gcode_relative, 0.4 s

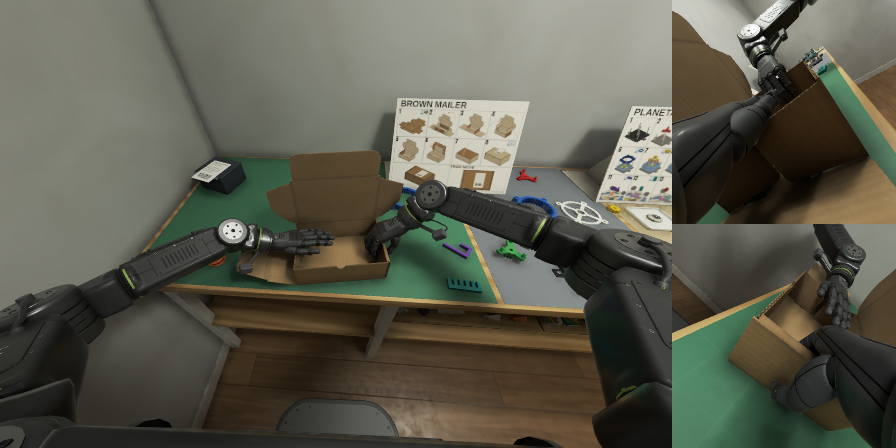R 487 -108 26, -11 3 -99, -13 99 5, 8, tips 14 33 102, 18 53 105, 4 54 104, -10 67 102, -23 54 92. L 475 91 13, -1 -47 -88, -29 85 -45, 24, tips 44 -88 62, 23 -120 81, 4 -129 86, -15 -122 82, -34 -103 71. Base. Head 2 47. Camera 132 2 527, 68 2 -73, 4 -100 0

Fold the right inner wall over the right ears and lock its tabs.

T1 G91 G1 X0.4 Y0.1 Z-0.3 A-5.3 B-0.9 C0.6 S0.0
T1 M100 (thumb) 0.9 7.5 -3.2
T1 M100 (index) -0.3 -5.2 -1.9
T1 M100 (middle) 0.0 -3.6 -0.1
T1 M100 (ring) 0.1 -4.3 -0.8
T1 M100 (little) 0.1 -2.6 0.0
T2 G91 G1 X-5.8 Y-5.5 Z14.6 A-0.4 B-0.2 C2.1 S25.7
